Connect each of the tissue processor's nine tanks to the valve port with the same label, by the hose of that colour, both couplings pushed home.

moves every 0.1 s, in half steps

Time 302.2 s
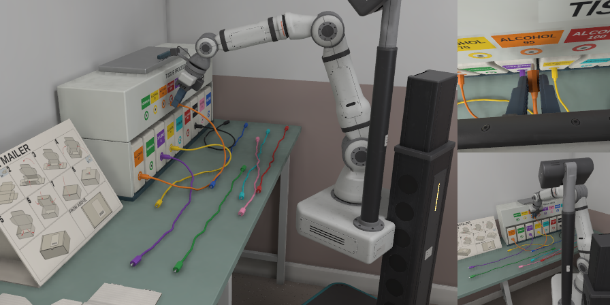C521 R454621682452587513526500596014e574554659

R489502504498500494500
R489500504498498494500
R491500503
R491498503
R488500502
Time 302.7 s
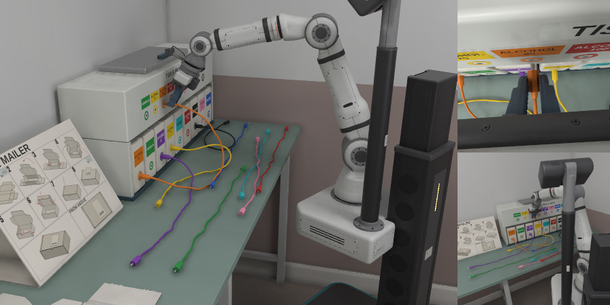C521 R451621683455588512525500597014e569555659

R484498503
R484500503
R485500505
R481500506501500504500
R475500508
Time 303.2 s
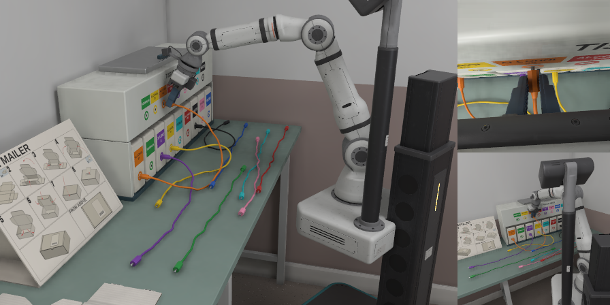C521 R449621683456589512525500597014e566557660

R472502510502500506500
R467502509
hold
R473502509
R475502508503500508500
hold
R477502508
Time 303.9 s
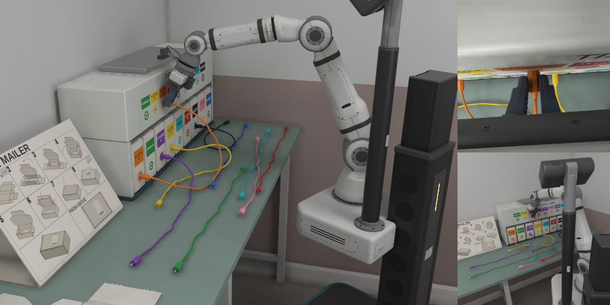C521 R448621683456589512526500597014e564558660

R487500504
R496500501502500506500
R500500500
R504500499501500502500
hold
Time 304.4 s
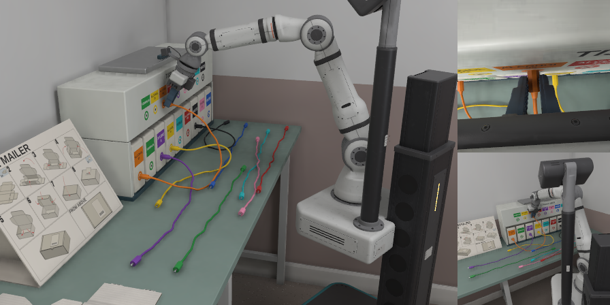C521 R448622683455588512526500597014e566557660

hold
R502498499
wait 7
R502498499500500500510
hold
hold
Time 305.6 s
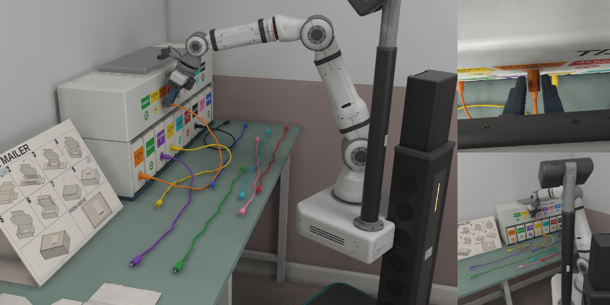C521 R448621683455588513526500597024e566557660

R500500500
hold
R506494498
R515482495
R533474485500494500500
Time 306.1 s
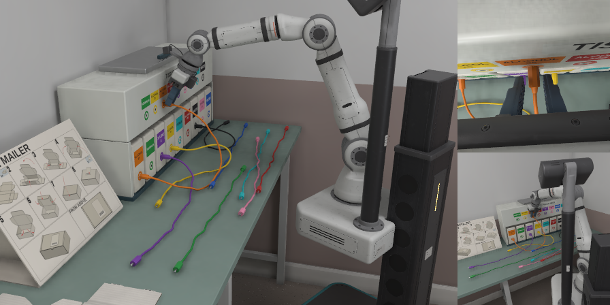C521 R450619683455588512526500597024e568556660

R548476473500484500500
R563492456500470500500
R571518440500456500500
R572540432498446501500
R569552430499442503500
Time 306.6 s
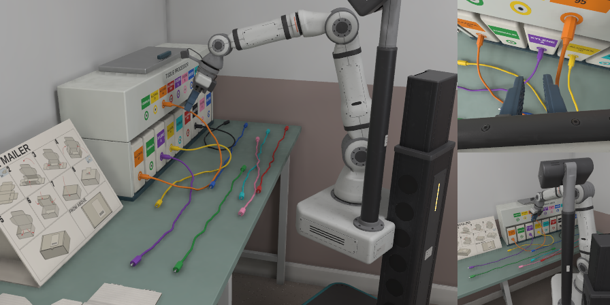C521 R467622669453588496492500600024e583551657

R568554431499442503500
R568556431500444500500
R568556431500444500500
R568556431500442500500
R568556431500442500500
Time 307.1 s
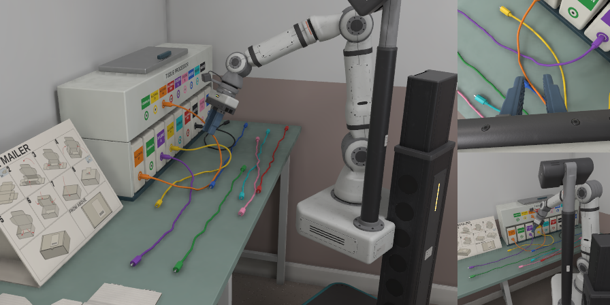C521 R483635653458587476449500586024e593549655

R566556432498442501500
R568556431498442501500
R568556431498444501500
R568556431500444500500
R566558433500442500500
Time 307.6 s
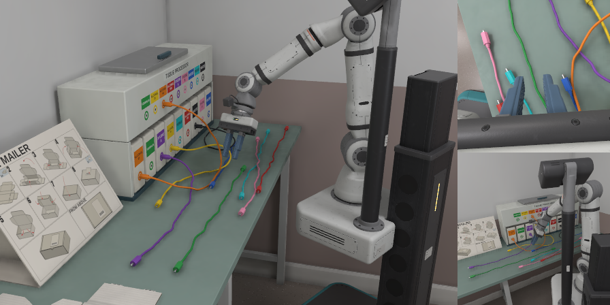C521 R502651634477587457411500546024e594549654

R558562440498446501500
R546564449498452501500
R528560465498462501500
R511552482500474500500
R501534496500488500500
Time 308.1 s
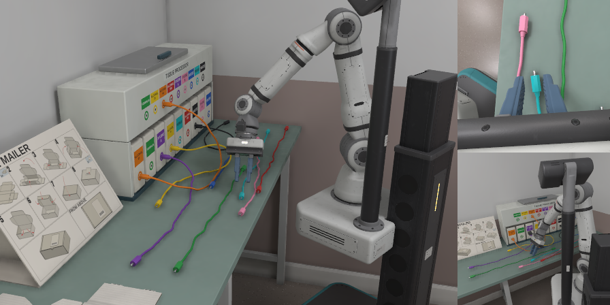C521 R510666624493587450401500514024e584551653

R497514499500496500500
hold
hold
R501504502
R499520503500496500500
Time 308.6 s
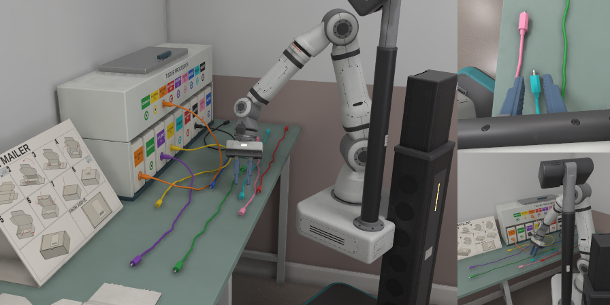C521 R510668624493587450401500513024e581551653

R497538503500494500500
R497544503
R501540502501498497500
R500530500
R500522500500498500500
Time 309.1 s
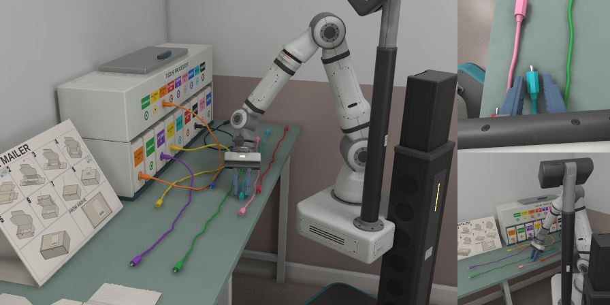C521 R509677625496587450401501510024e572554653

hold
R500504500
hold
hold
R500504500500500500476
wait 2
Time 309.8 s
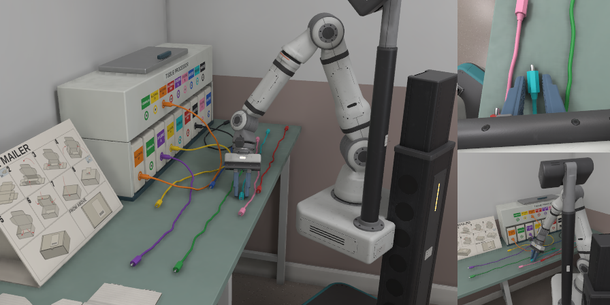C521 R510678625496586450400501509018e571554654

hold
hold
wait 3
R498488501503504501500
R499470503502508499500
R498444513500516500500
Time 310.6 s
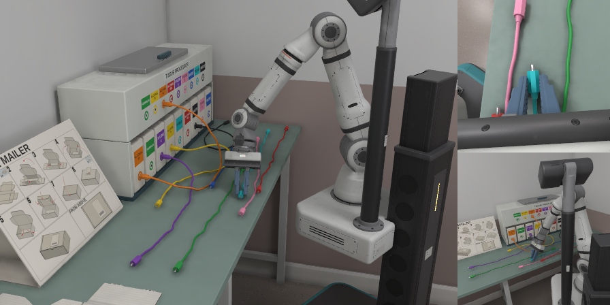C521 R510675625494587451401500512014e574553653

R496432531498524501500
R492430558500534500500
R488436582500542500500
R482444599500546500500
R482454605500546500500
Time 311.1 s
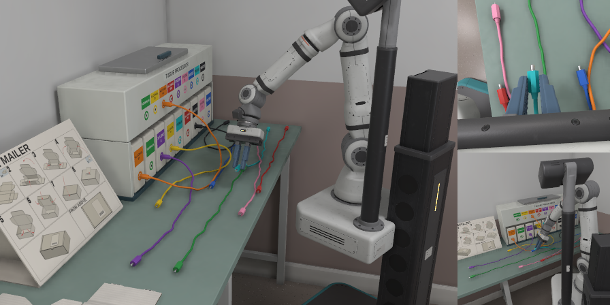C521 R507659641479586454409500542014e591550656

R481462608500544500500
R482464609500544500500
R480466610500546500500
R480466610502548499500
R481466612502546499500
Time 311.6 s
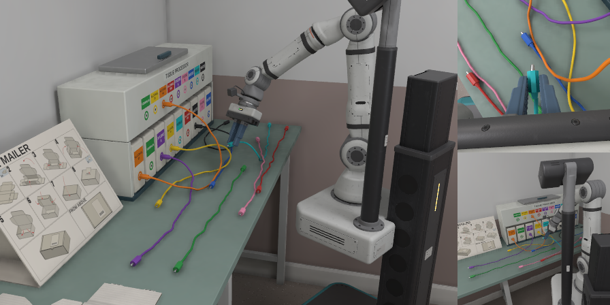C521 R502649669463586466433501574014e596549657

R481468612500546500500
R476472611500546500500
R470478611500546500500
R460492608503546501500
R448508602503548501500
